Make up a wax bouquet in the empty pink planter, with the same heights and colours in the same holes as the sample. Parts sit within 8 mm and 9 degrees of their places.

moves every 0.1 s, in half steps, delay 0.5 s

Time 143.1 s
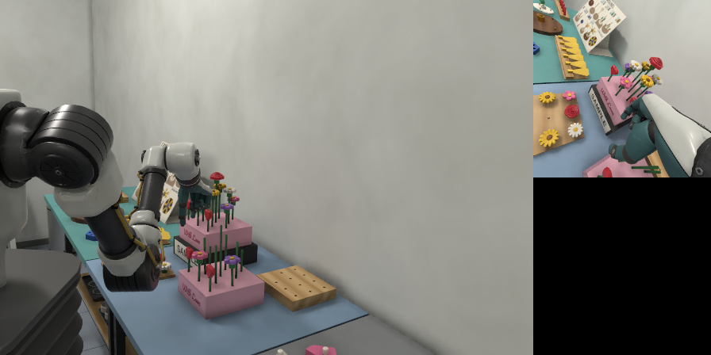C512 R448596551490599505527498596033t514514625i515580625m507544574r490540566l479539560e435592460

R441564557504508507500
R455574545503506505500
R470576528502504503500
R487560513
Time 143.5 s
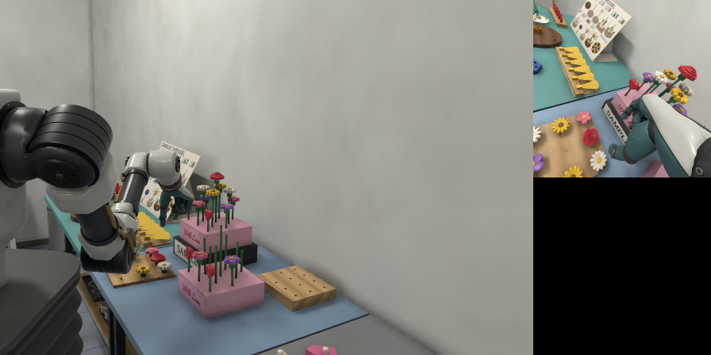C512 R431603568482598507534500594033t514514625i515580625m507544574r490540566l479539560e422586468

R496540505
R502518499
hold
hold
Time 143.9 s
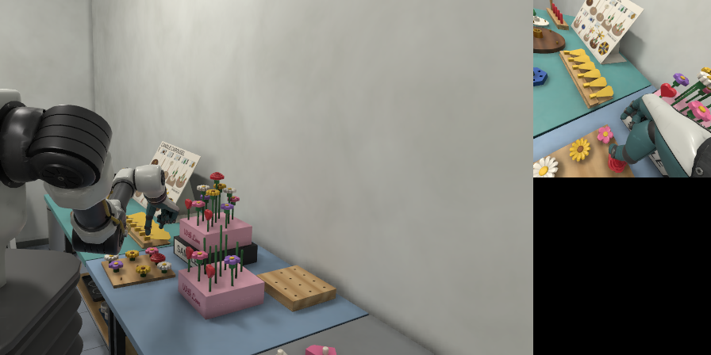C512 R418617581477597509539500592033t515514625i515580625m507544574r490540566l479539560e416579473

hold
hold
hold
hold
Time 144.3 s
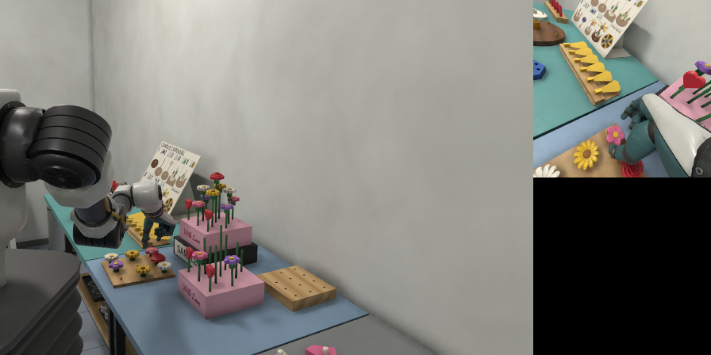C512 R416627583476597510539500592033t515514625i515580625m507544574r490540566l479539560e416577475

R500496496
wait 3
R498506497
R498516497
R498522497
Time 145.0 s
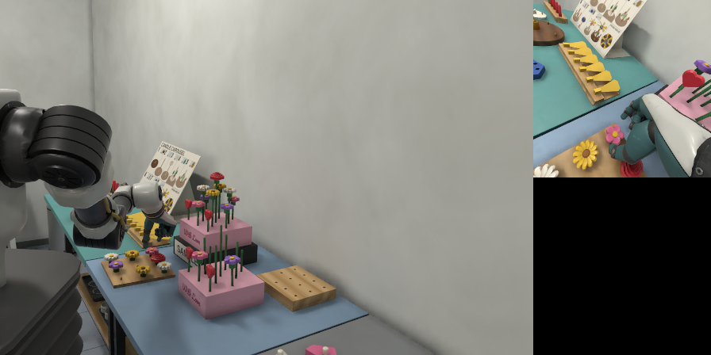C512 R417627582476597510540500592033t514514625i515580625m507544574r490540566l479539560e416577474

R499522498t500505500i500495500
R499520498
R498516497t500505500i500495500
R498508497t500504500i500495500
